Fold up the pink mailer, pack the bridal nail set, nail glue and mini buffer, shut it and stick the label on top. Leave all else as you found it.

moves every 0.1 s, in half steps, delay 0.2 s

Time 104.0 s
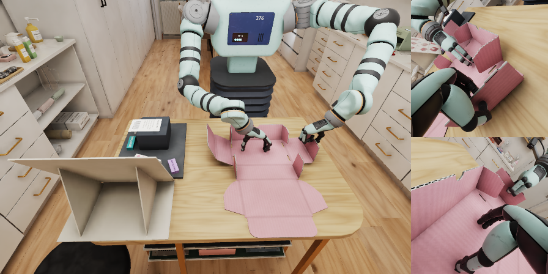C540 R545639402502600499600499504070t514496604i518579605m504579604e480602457 L593632400511599500599489503000t514473590i517461587m505463555e637539444

L492456499500500504500t503480487i503513491m500499498
L486444499501500510500i503513490
L474448500
L460454499500500496500
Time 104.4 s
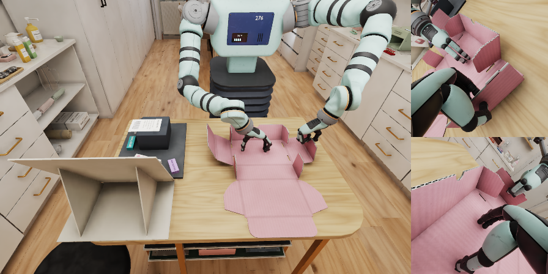C540 R545639402501600499600499504070t514497604i518580605m504580604e480602457 L590627400521598500598479503000t514473591i517461588m505462553e634532443

L460464499t502484490i503510492
L494486499501500510500t501494497i501504497
L532506501500500526500t500501500i500499500
L544514500500500528500t500501500
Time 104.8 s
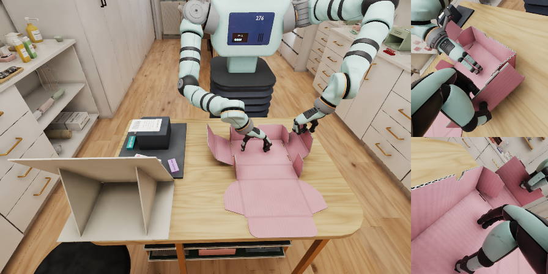C540 R545639402501600499600499504070t514497604i518580605m504580604e480602457 L583619400521598500598479502000t514473591i517461588m505462553e632527443

L536514499500500522500t500502500i500498501
L526514500498500518500t500503500
L522508500499500516500t500503499i499497500
L520482500499500510500t500506499i498488501m500501504
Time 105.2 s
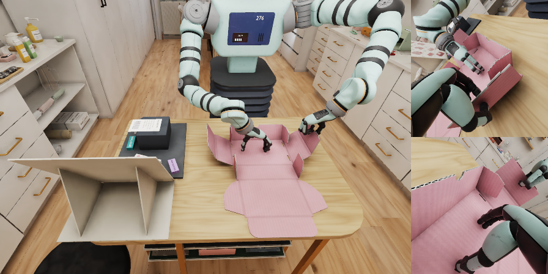C540 R545639402502600499600498504070t514496604i518579605m504579604e480602457 L591622400503600500600497502002t514475592i517460589m505462553e644537448

L516456497500498504500t499508499i497484502m500502506
L502454482499494506500t499506499i498486502m500501505
L485468465499488510500t500502500m500500505
L467486441497480516500t500498500m500500504
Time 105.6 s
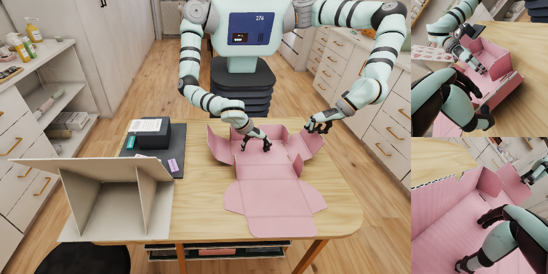C540 R545639402501600499600499504070t514496604i518579605m504579604e480602457 L594617399496600499600504504014t514482591i515447590m505463557e648535451

L455502422496474520500t501496500m500500504
L449508417494472522500t500496500
L447508417492472523500
L447510419492472523500
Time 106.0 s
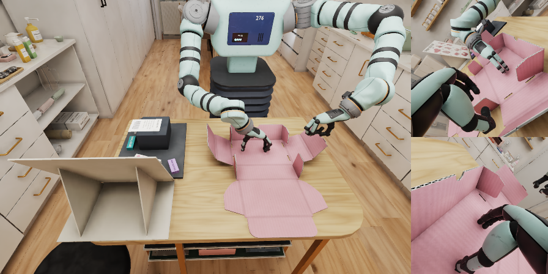C540 R545639402501600499600499504070t514496604i518579605m504579604e480602457 L586614385483599496597517519016t514481591i514442591m505463562e641543446

L451514421494472522500
L460530434495476516500
L470552453495482512500
L484576475495490508500
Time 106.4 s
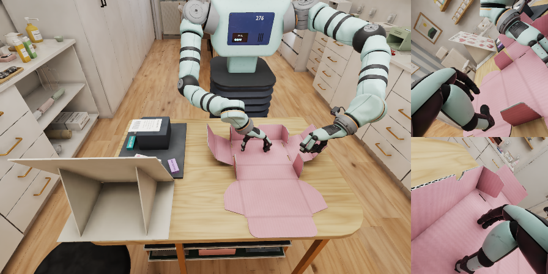C540 R545639402501600499600499504070t514496604i518579605m504580604e480602457 L575617367469594487587533537014t514479591i514442591m505463562e629557441

L495586490
L498556498
L498520500
hold
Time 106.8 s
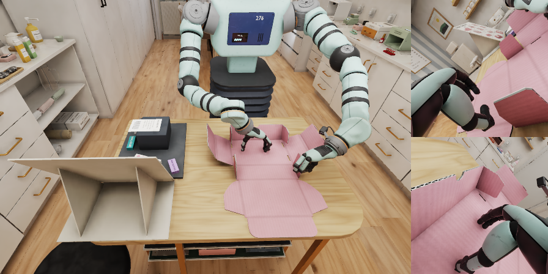C540 R545639402501600499600499504070t514496604i518579605m504580604e480602457 L571632362466593484583538541014t514479591i514442591m505463562e616571442

hold
hold
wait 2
L502500500
hold
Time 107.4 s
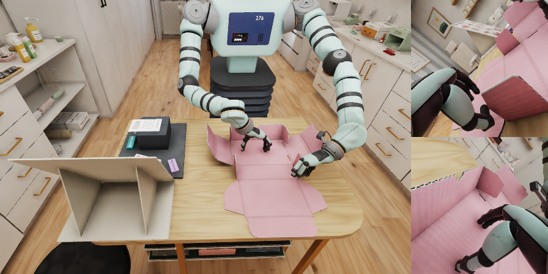C540 R545639402501600499600499504070t514496604i518579605m504580604e480602457 L571633362466593483583538541014t514479591i514442591m505463562e615572442

hold
hold
L500510504
L499520506
L499516510
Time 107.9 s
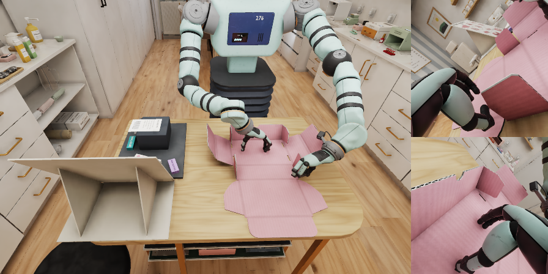C540 R545639402501600499600499504070t514496604i518579605m504580604e480602457 L572634362466593483583538541014t514479591i514442591m505463562e615572442

L499504514
L501486514500506500500
L501476514500512500500
L498474518500514500500
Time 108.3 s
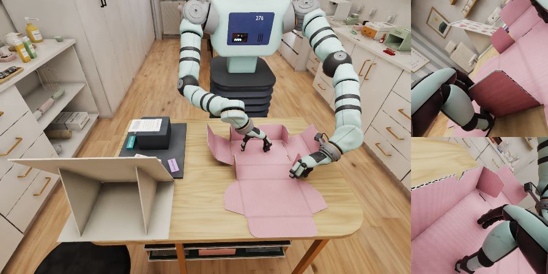C540 R545639402501600499600499504070t514496604i518579605m504580604e480602457 L571636365466593484584538539013t513479591i514442591m505463562e619572442

L498474520502516500500t503501500
L498474522502516500500
L496478526502516500500t505501500
L497480532502516500500
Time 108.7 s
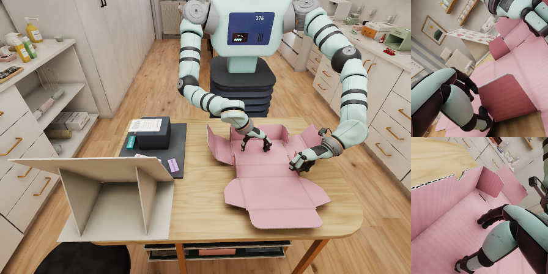C540 R545639402501600499600499504070t514496604i518579605m504580604e480602457 L571630369465593488588538529013t511479591i514442591m505463562e623567442

L497480536500516502500t507501500
L499484538500512502500t507502500
L499488538502506500500t508502501
L499492540t507503501
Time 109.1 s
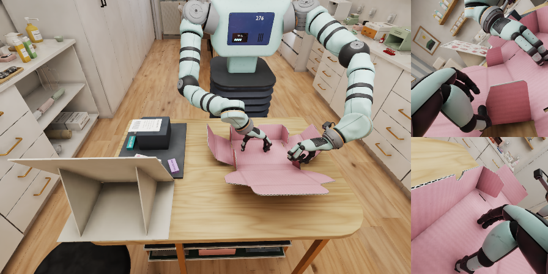C540 R545639402501600499600499504070t514496604i518579605m504580604e480602457 L571626375463593491590538520012t511477590i514442591m505463562e630563443

L499496540t506503502
L499502540t505503502
L499508540t504503502
L499516536t502503502
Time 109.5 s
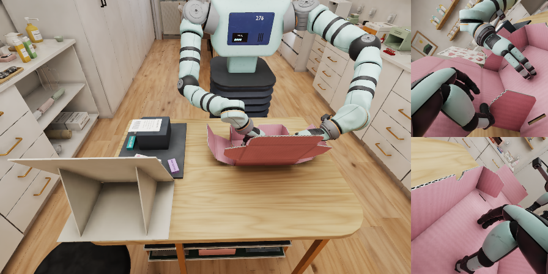C540 R545639402501600499600499504070t514496604i518579605m504580604e480602457 L571624383464593492591537518013t516478589i514442591m505463562e638559446

L499520530t501503502
L498516518t500504502
Lt499505502
Lt500506503
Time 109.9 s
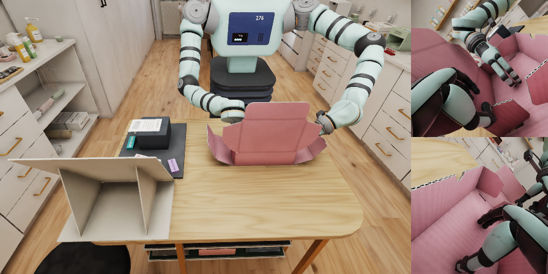C540 R545639402501600499600499504070t513496604i518579605m504580604e480602457 L570626391463593492591537519012t517477589i514442591m505463562e642559448

Lt500506503
Lt499506503
hold
R492516501t499502501i500501500m500501501 Lt499507504
R480482502t499498500i500505499m500505500
R466442503504504502500t500490497i500512496m500512498
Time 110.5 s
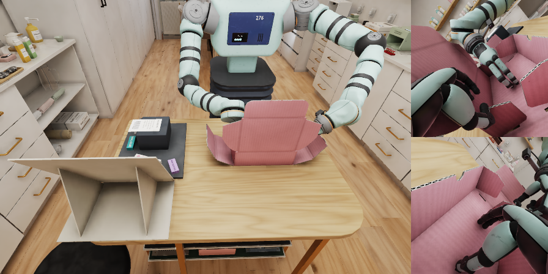C540 R544639402501600499600499504070t513497604i518580605m503581604e480602457 L570626391463593492591537519012t515477589i514442591m505463562e642559448

R463418507506516499500t500485495i500516495m500515496 Lt498508504
R465420515510528495500t500487495i500513495m500513496 Lt497509504
R468432521517540491500 Lt496509503
R472446522519550488500e458508520
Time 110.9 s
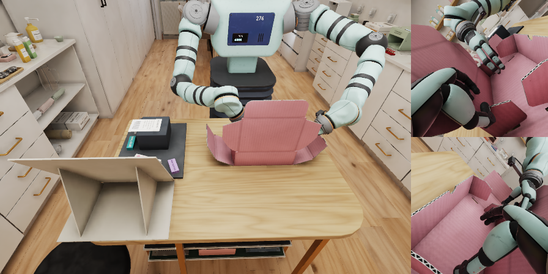C540 R537624404502600502600498492080t513485601i518595601m503595602e470600457 L570626391463593492591537519012t516477590i514442591m505463562e643559448

R477462516517552483500e467522533
R481478514514554481500e474530544 Lt497507502
R483490513510554479500e481536555 Lt497507502
R483498511508552477500e491540561
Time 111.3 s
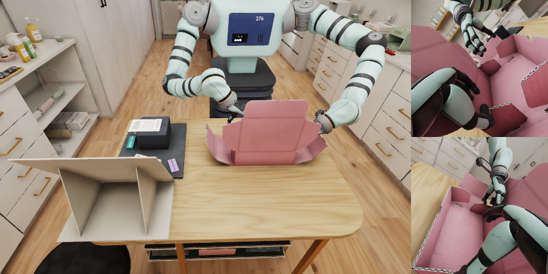C540 R532616408517598511588490453080t513482599i518597599m503597601e462604464 L570626391464593492591537519014t515479589i514442591m505463562e643559448

R483502511508554477500e500542566 Lt497506502
R485500511508554479500e508540569 Lt497506501
R485500511506554478500e518540570
R487502511506552476500e528540573 Lt497507501
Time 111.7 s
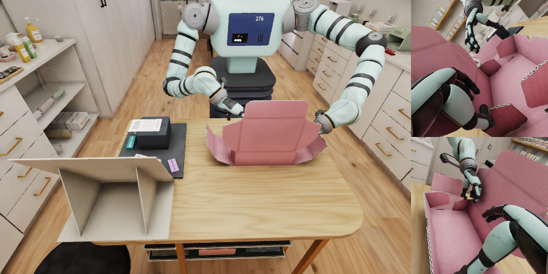C540 R529615410537593505558481421080t513482599i518597599m503597601e461613479 L570626391464593492591537519014t514479589i514442591m505463562e643559448

R487502513506552476500e540536574
R487500513506554478500e546530572 Lt499508501
R487502513506554478500e529520563 Lt498508501
R489506511506550478500e509512553
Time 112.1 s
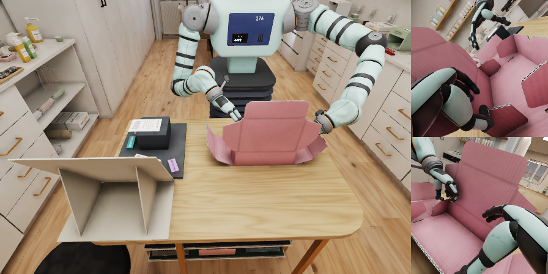C540 R526615412553584490517478404080t513482599i518597599m503597601e469621495 L570626391464593492591537519015t513480588i514442591m505463562e643559448

R489516507502540478500e507508555
R492530505496526478500e501506558
R494546501488512477500e483500555 Lt499507501
R496554496484500479500
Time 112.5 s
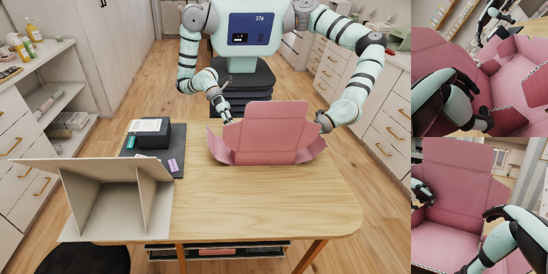C540 R524619414561574474484479404080t513482599i518597599m503597601e470623507 L570626391464593492591537519015t513481589i514442591m505463562e643559448

R497536488489498487500 Lt500508501
R498512480
R500500474 Lt501508501
R502498472
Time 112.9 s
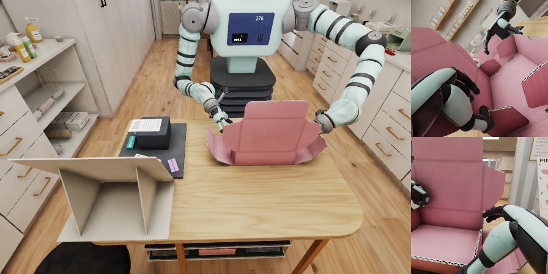C540 R524626411569565468481474405080t513482599i518597599m503597601e466622511 L570626391464593492591537519016t513481589i514442591m505463562e643559448

R500498472 Lt502507501
R500500476t499500500 Lt503508501
R503506486506500499500 Lt504508501
R506512497512500497500
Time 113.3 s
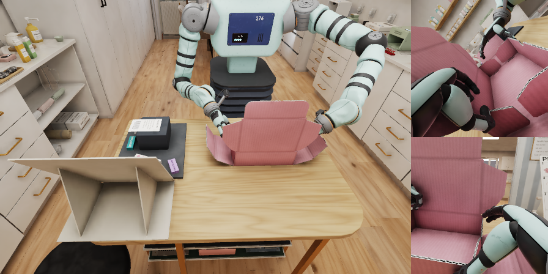C540 R524626405569565468481474405080t513481599i518597599m503597601e467622505 L570626391464593492591537519016t515481589i514442591m505463562e643558448

R512510499512500499500
R518506502508500499500
R514510501508500499500
R508516501510500499500
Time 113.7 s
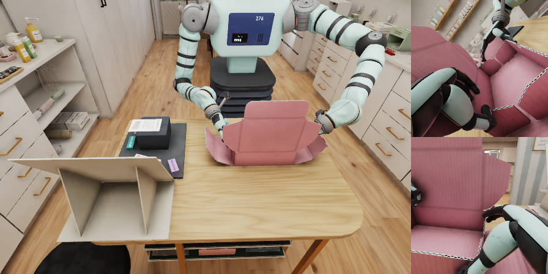C540 R526629405570567474481483403080t512481599i518597599m502600600e469622503 L570626390464593492591537519017t516482589i514442591m505463562e643558448

R504512500508500499500
R504508498m502496502
Rm502495502
Ri496499501m502494503
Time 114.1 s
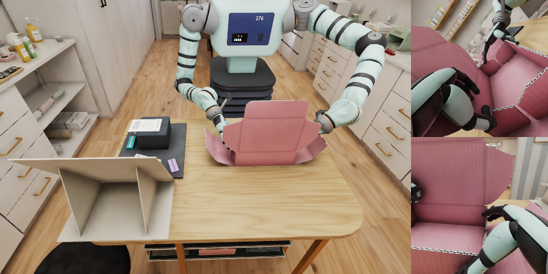C540 R527631405570567476480486403080t513481599i521598599m502601599e469622503 L570626391464593492591537519017t516482589i514442591m505463562e643559448

Rt500503502i497498501m501496501
Rt500507503i497496502
R504504498i497496501 L502494504
L505470508
L521446518500502502500t499500500
L538432529t497493500
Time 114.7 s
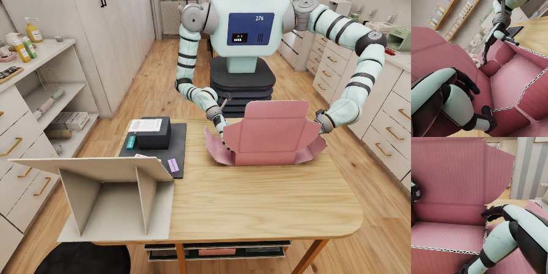C540 R527631405570567476480486403080t513484600i521596600m502601599e470622503 L571623391464593492591537519022t518488590i514442591m505463562e644556449

L560442529500508500500t497491499
L582466523500516498500
L595486516502518496500t499496500
L597500510502518496500
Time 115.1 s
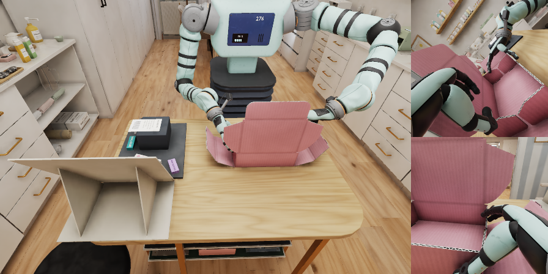C540 R527631405570567476480486403080t512486601i521595600m502601599e469622503 L581613396464593493592537514016t515481590i514442591m505463562e654547455

L592520508502514498500
L584538505502510498500
L578556503
L570568500
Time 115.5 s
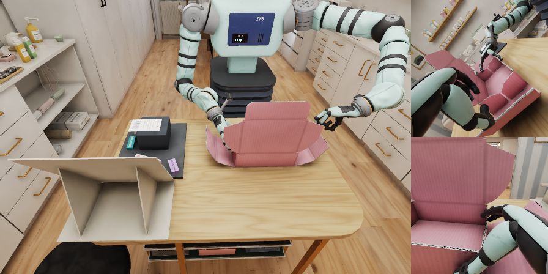C540 R527631405570567476480487403080t512486601i521594600m502601599e469622503 L602615399465594498594535504013t514479590i514442591m505463562e657549459

L548550500
L518518502
L502502502
hold
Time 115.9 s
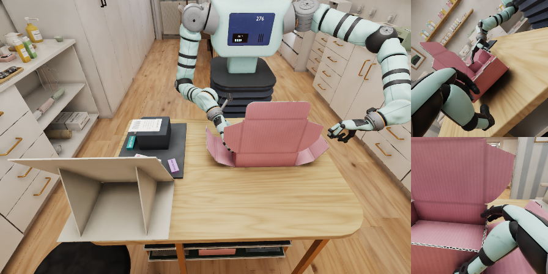C540 R527631405570567476480486403080t512486601i521594601m502601599e469622503 L615627399465594499594535503013t514479590i514442591m505463562e656557458

hold
hold
hold
L496496502
hold
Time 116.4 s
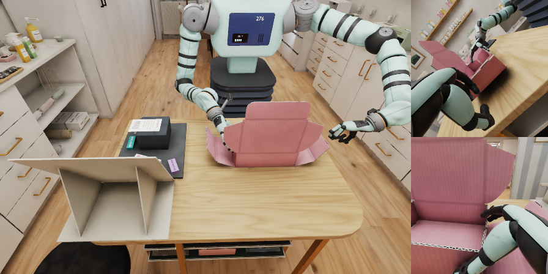C540 R527631405570567476480486403080t512486601i521594601m502601599e470622503 L615627399465594499594535503013t514479590i514442591m505463562e656557458

hold
L498496502
Lt500501502i500498503m500500501
Lt500507508i499490510m499499513
Lt500519514i501479514m498485532
Lt501526512i502476510m498459540
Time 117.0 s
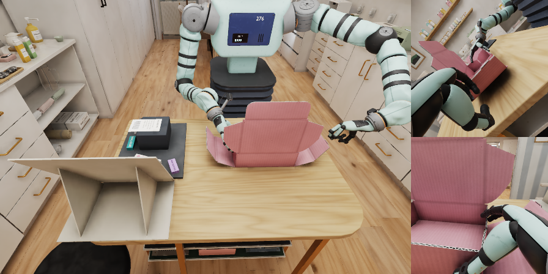C540 R527631405570567476480486403080t512486601i521594600m502601599e470622503 L615627399466594499594534503016t514480593i514439595m505464565e656557458

Lt499525506i504481504m499450530
Lt498516500m500464513
Li502494499m500481501
Lm500491499
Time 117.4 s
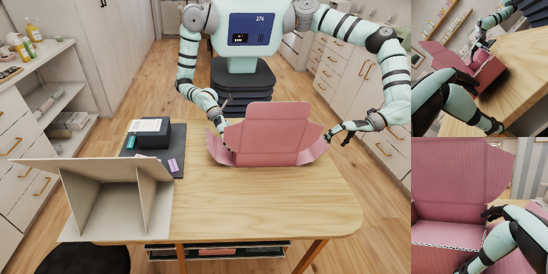C540 R527631405570567476480486403080t512486601i521594600m502601599e470622503 L615627399466594499594534503079t514508604i517413605m503419606e656557458

Lt500499501i501501501m500501500
L486504497500502502500t500493501i500508501m500509500
L467516489500502504500t500488501i500511501m500512500
L455510490499500510500t500488501i500511500m500505500e475518482
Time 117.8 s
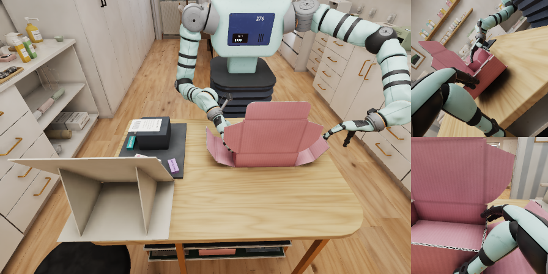C540 R527631405570567476480486403080t512486601i521594600m502601599e470622503 L614627398465594500594535502081t513509604i518414605m504416605e655557458

L448492496499500516500t500491500i500504500m500505500
L448480499498500518500t500496500m500501500
L450478502498500520500t500497500i500505500m500505500
L450482502498500520500t500482499i500517499m500509499
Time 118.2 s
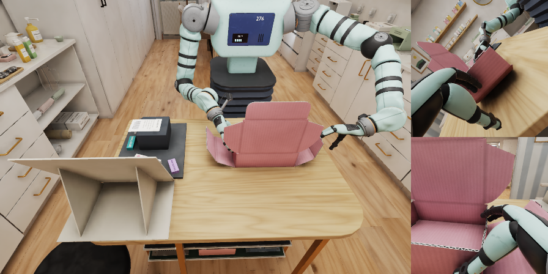C540 R527631405570567476480486403080t512486601i521594601m502601599e470622503 L603627396455589499589545502059t513496605i518423606m503425605e652561455

L454486502500500518500t502468496i500525497m500513498
L456496502500500520500t502471494m500509498
L452506500498500524500t499506499i500496500m500498501
L456512500498500522500t498521502i500485502m500491503
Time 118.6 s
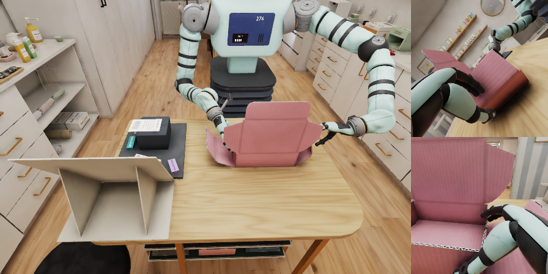C540 R527631405570567476480487403080t512487601i521594601m502601599e469622503 L592624396442581499581558501017t514471603i518445604m503437603e649565455

L460512501500498520500t498517502i500487502m500492503
L460508501t500508500i500493501m500499501
L460500503500500496500m500504499
L464496503495498484500t500503500i500497500m500503499
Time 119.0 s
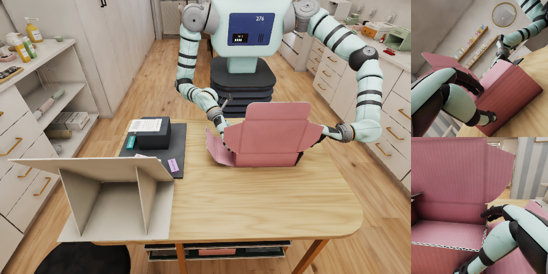C540 R527631405570567476480487403080t513487601i521594601m502601599e470622503 L582626396431572499572569502044t513487604i518432605m503429606e644572454

L468494503492494475500t500502500i500499500m500503500
L472494504488490471500
L474500504485490467500t500499500m500501500
L478508504481490462500t500498500
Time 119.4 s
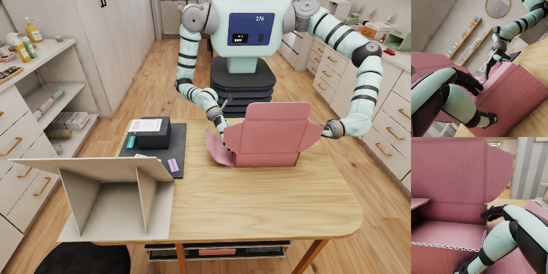C540 R527631405570567476480486403080t513487601i521594601m502601599e470622503 L575626396446584490584554502046t513489604i518430605m503432605e647566453

L482516504477488462500t500492500i500504500m500502500
L490520503475490464500
L498520502475492466500i500505500
L502520502476492472500t501494499i500505500m500503500
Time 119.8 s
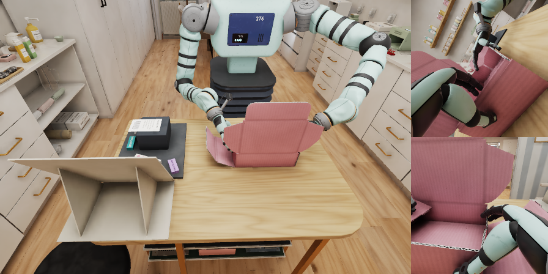C540 R527631405570567476480487403080t513487601i521594601m502601599e470622503 L573630396472592471596529502040t512485605i518432605m503433605e649558452

L506518503476494478500t501495499i500505500m500503500
L508516501479496484500t501495499i500505499
L510512501485498487500i500506499m500503499
L508510501489498491500t500496500m500503500
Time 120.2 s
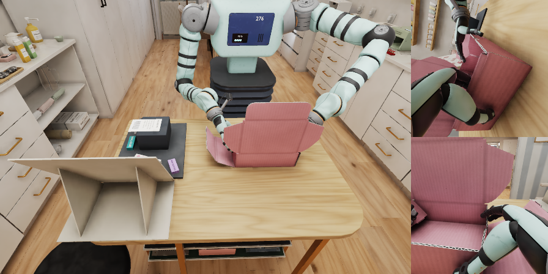C540 R527631405570567476480487403080t513487601i521594601m502601599e470622503 L575634396487589456599516502032t513480604i518435605m503436605e648554451

L500506500491500493500t500496500i500505500m500503500
L502506500490500495500t500495499i500506500m500503500
L506508501490498497500t500494499i500507500m500504500
L508510501492498499500t500494499i500508499m500504500
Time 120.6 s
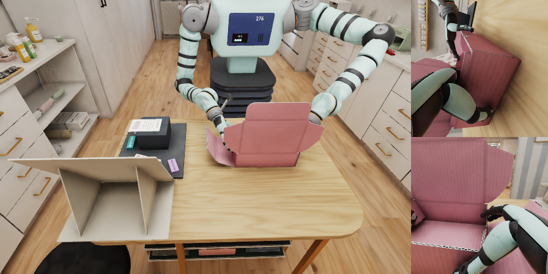C540 R527631405570567477480487403080t513487601i521594601m502601599e470622503 L576636396492586449599511502025t513476603i517437605m503438605e647553451

Rt500502501i497499501 L508510501t500493498i500509498m500505499
Rm501495502 L506506501498500500500t501493498i500510498m500506499
Rt500501500i497499500 Lt501493498i500510498m500506498
Ri497499500 Lt501493498i500510498m500506498
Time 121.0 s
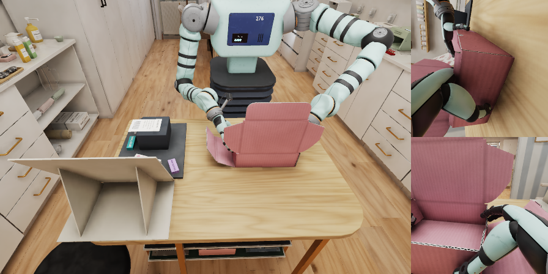C540 R527631405570567477480487403080t512487602i521594601m502601599e469622503 L576637396492583445599511502018t513471602i517440605m503441605e649556452

Rt500499500i497500500 Lt501491498i500510498
Rt500498499i497502499 Lt502490497i500511498m501506499
Rt500496499i497503499m501497502 Lt502489496i500512497m501507498
Lt502488496i499513497
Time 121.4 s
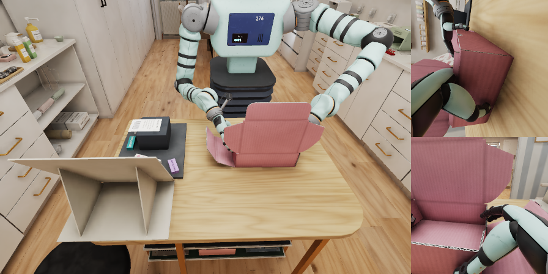C540 R527631405570567477480487403080t512487601i521593601m502600599e469622503 L576637395492583445599510502015t513470603i518442605m504442605e649556452

Lt502487495m500508498
Rt500497498i497504498m502496501 L502498500t502486495i499513497
Ri496504497 L502494500t503484494i500514496m500508498
Ri496505498m502495502 L502492500t503483493m500508497
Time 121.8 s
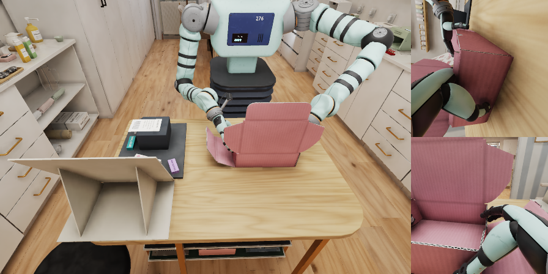C540 R527631405570567477480487403080t512484600i521594601m502601600e470622503 L577637395493584446599510502014t513470603i517443605m504444605e649556452

Ri495506497m503495502 Lt503481492i500515495m500509497
Ri494506497m503494502 Lt503480491i499516494m500510496
Rm503493503
Ri493506497m503492503 L500498502t503478490i499517494m500510496
